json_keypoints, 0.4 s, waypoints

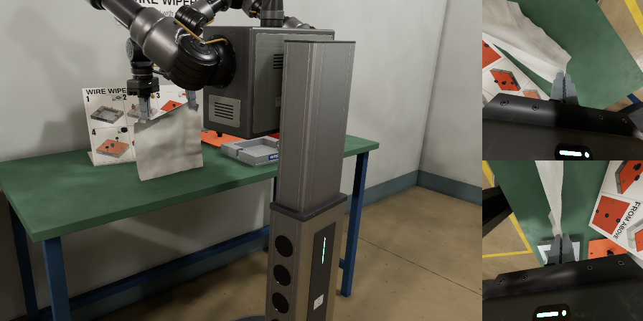R 416 -14 237, 0 -16 -99, 100 0 0, 2. L 418 176 216, -1 -2 -100, -39 92 -2, 3. Base. Camera -686 864 481, 66 -68 -31, -71 -70 2
{"right": {"points": [416.9, 5.4, 355.2, 405.5, -14.4, 236.9, 427.4, -14.3, 236.8]}, "left": {"points": [419.2, 178.1, 335.6, 414.1, 185.9, 215.4, 422.8, 165.1, 215.8]}, "base": [0.0, 0.0, 0.000]}

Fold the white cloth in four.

{"right": {"points": [484.1, 2.3, 311.8, 473.8, -18.4, 193.6, 494.0, -18.3, 193.5]}, "left": {"points": [485.5, 181.0, 290.0, 479.0, 190.0, 170.0, 490.8, 172.5, 169.9]}, "base": [-0.1, 0.0, 0.000]}
